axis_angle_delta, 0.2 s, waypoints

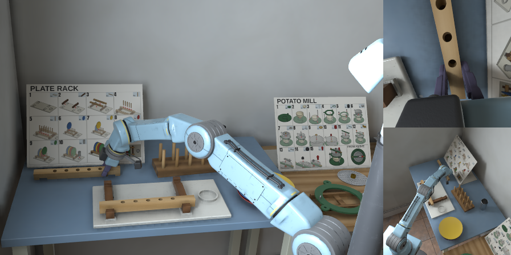R 834 -14 872, 41 13 -90, 73 -64 23, 23. Camera -153 886 1638, 52 -75 -40, -80 -60 6

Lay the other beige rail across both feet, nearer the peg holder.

position: -0.3 -0.1 2.2; rotation: -0.49 -0.64 0.60 0.1; gripper: 0.0
